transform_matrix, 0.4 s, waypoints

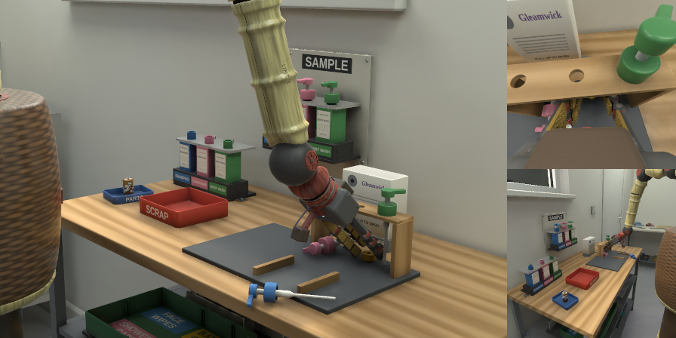R 736 -233 41, 69 15 -71, 21 -98 0, 42. Base. Camera -69 -1326 517, 44 87 -23, 89 -45 1
matrix: 0.691 0.206 0.693 0.736 0.143 -0.979 0.148 -0.233 0.709 -0.003 -0.706 0.041; gripper: 0.042
base: 0.000 0.000 0.000

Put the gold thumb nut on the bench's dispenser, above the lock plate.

matrix: 0.690 0.206 0.694 0.736 0.143 -0.979 0.149 -0.233 0.710 -0.004 -0.705 0.041; gripper: 0.023
